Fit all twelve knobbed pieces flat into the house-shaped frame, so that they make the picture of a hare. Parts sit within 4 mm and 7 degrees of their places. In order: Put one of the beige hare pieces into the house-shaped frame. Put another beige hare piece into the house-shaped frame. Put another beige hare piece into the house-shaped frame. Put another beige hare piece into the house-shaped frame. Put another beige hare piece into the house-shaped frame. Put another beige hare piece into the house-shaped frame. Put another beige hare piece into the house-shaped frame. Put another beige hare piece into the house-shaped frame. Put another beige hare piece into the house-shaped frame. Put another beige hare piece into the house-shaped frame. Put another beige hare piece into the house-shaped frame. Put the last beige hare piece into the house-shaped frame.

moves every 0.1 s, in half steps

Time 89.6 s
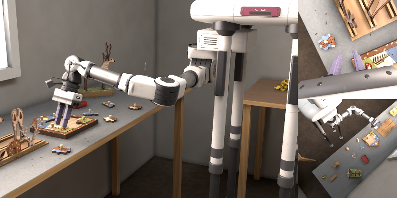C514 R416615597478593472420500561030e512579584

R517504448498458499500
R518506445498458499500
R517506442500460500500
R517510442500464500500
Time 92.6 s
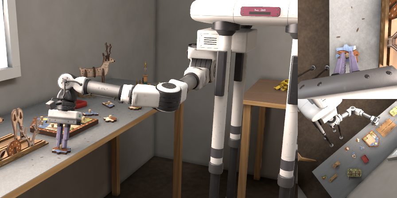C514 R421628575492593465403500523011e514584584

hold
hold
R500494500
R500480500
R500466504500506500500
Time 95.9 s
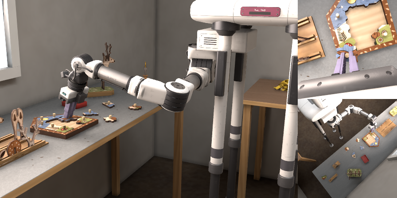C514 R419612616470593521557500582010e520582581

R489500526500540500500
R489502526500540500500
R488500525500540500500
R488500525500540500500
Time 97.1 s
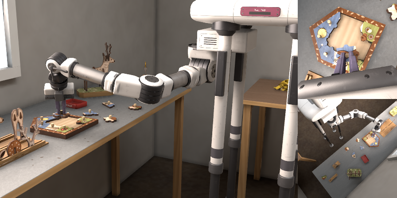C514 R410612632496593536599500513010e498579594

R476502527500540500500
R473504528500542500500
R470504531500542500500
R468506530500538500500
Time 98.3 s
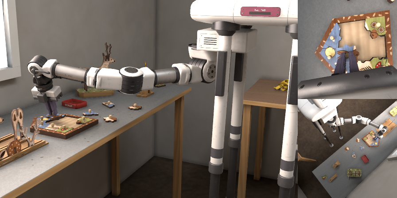C514 R399617643513593533593500464010e480575615

hold
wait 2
R500502500500502500500
R500506500
R502512501
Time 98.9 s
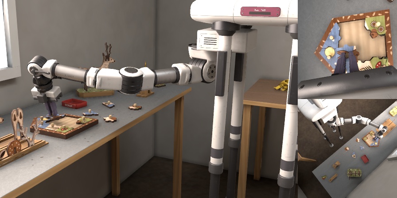C514 R399618643513593533593500463010e480576615

R502514501
R500512500
R500512500
R499512502
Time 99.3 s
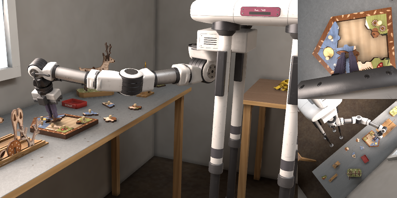C514 R399620643513593533593500463010e480577615

R500512500
R500512500
R500512500
R496510498
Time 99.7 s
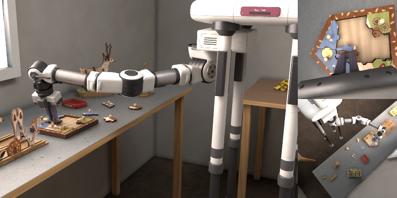C514 R399623643513593533593500463010e480578615

R494508498
R494506498
R496504500
R498502499
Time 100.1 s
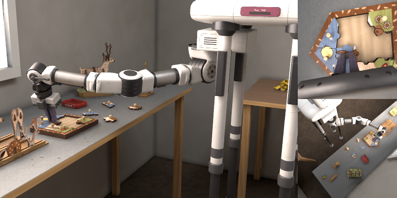C514 R398624642513593533593500463010e479578616

R500502500
hold
hold
R500502500500500500520
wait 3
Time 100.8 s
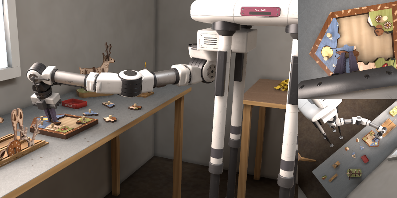C514 R398624642513593533593500463016e479579616

hold
hold
R500494500
R500482500
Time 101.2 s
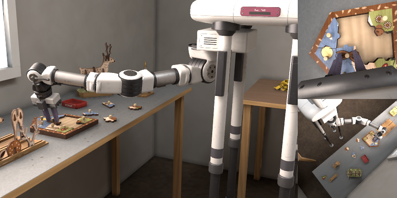C514 R398624642513593533593500463030e479579616

R504468506500498500500
R516460519500488500500
R529462535500476500500
R539476548500468500500e538518449
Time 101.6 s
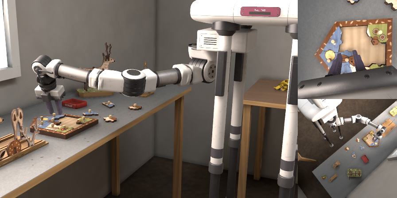C514 R402617647510594534596500473030e482577612

R545488555500462500500e539530451
R545496555500460500500e537528457
R544498552500460500500
R541498549500460500500
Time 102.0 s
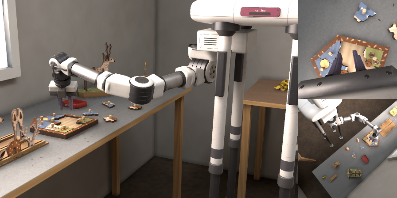C514 R411616658499594534600500501030e490582603

R539498548500460500500
R538500545501460498500
R540500546501460498500
R540500546501460498500
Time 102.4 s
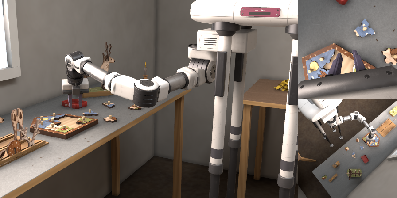C514 R419616668490594533596500529030e495584598

R541500549500460500500
R544502552500460500500
R545504555498462499500
R544506557499466497500
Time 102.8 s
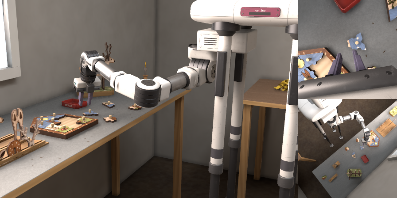C514 R428616678482594528584501554030e496583597

R537510552501472498500
R524520538501482498500
R513522522500492500500
R502518512
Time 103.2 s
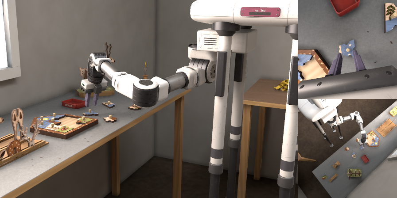C514 R432620685479594525578500563030e494584598

hold
R499504502
hold
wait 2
R498500499500498500500
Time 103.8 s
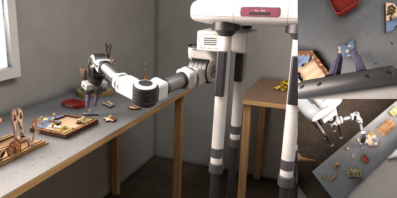C514 R432621686479594526578500563030e494584599

hold
R499508502
R498520506
R494528509
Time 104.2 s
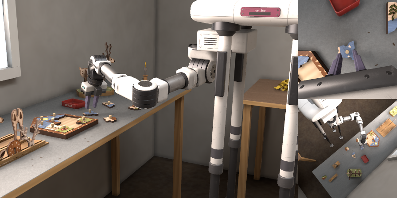C514 R432623686479594525577500563030e494585599

R494528509
R495524507
R497516503
R497510501
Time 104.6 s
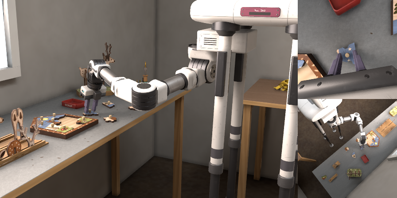C514 R430627688479594525577500563030e493587600

R499506502
Re498508504
hold
hold
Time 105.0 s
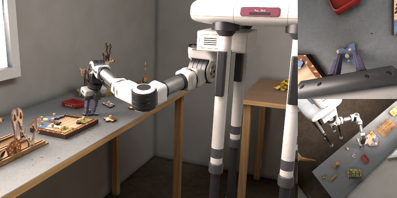C514 R430628688479594525577500563030e493589600

hold
hold
R500500500500500500470
hold
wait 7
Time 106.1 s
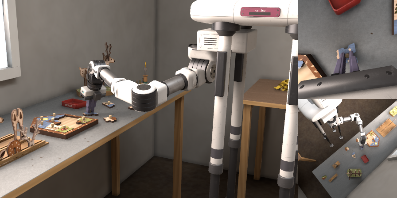C514 R430628688479594525577500563011e493589600

hold
R500494500
R500482500
R499468497500496500500
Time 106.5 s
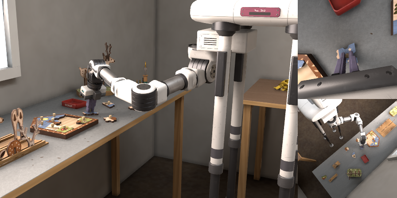C514 R430627688479594525577500563010e493588600

R496460494500488500500
R492460488500478500500
R484464481500468500500
R480470475500462500500
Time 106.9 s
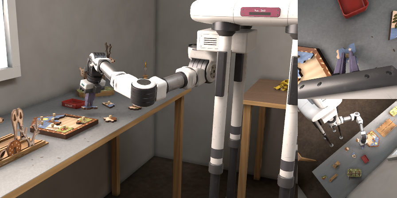C514 R429619685475594522568500574010e492583600

R479478472500460500500
R478482474500460500500
R480486475500460500500
R480488475500460500500
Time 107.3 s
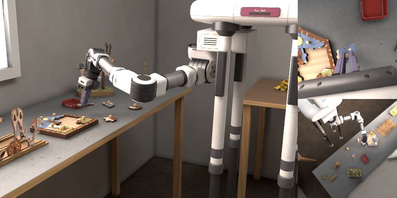C514 R424615680470594515544500590010e492579600

R480492475500460500500
R480494475500460500500
R482496475500460500500
R482496475500460500500
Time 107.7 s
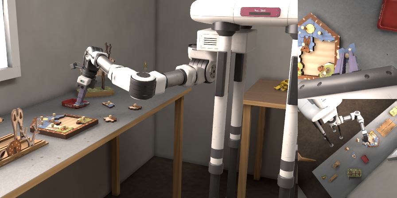C514 R421614675468594506517500599010e491577601

R482496475500460500500
R482498475500460500500
R481498477500460500500
R481500477500460500500e488502514
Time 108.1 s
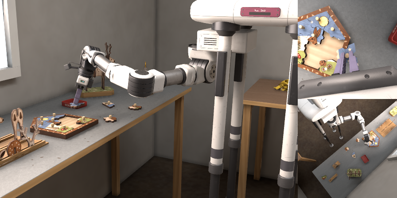C514 R417613670467594498492500600010e490575602

R482500475498460499500e488502514
R480502475500460500500e488498514
R480502475500460500500
R481500473500460500500
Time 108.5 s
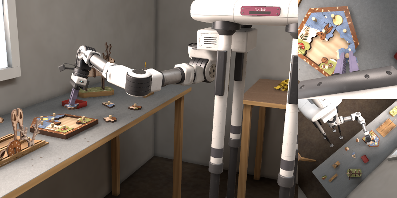C514 R413613665469594489464500593010e487575605

R479498472499460502500
R478500469497460501500
R476502469500460500500
R474504468500462500500
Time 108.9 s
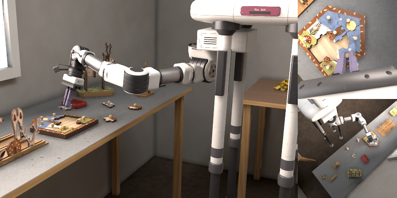C514 R409613660474594480440500580010e485574608

R476504469500466500500
R479508472500474500500
R485514479500482500500
R490518487500488500500
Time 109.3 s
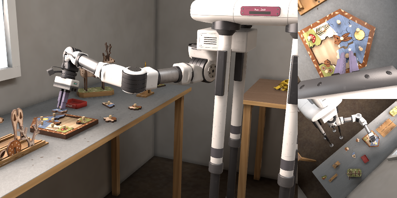C514 R404615653479594475423500564010e483574610

R495516496
R498512499
hold
hold
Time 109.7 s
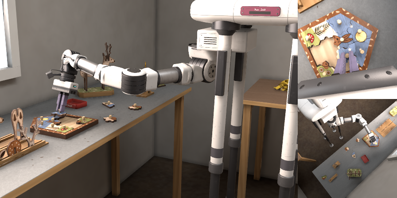C514 R403617652480594474421500562010e483575610

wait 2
R500502500
R502504501
R502510501
R502512501
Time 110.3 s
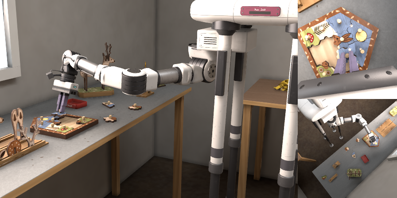C514 R404618653480594474421500562010e483576610

R501512498
R501512498
R500512500
R500512500
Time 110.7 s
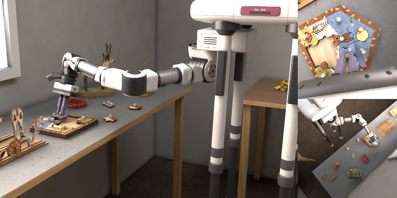C514 R404621652480594474421500562010e484577610

R500512500
R500512500
R500512500
R500510500
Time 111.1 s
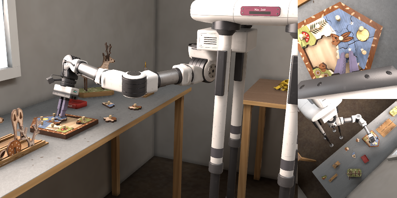C514 R404623652480594474421500562010e484578610

R498508499
hold
R498504499
hold
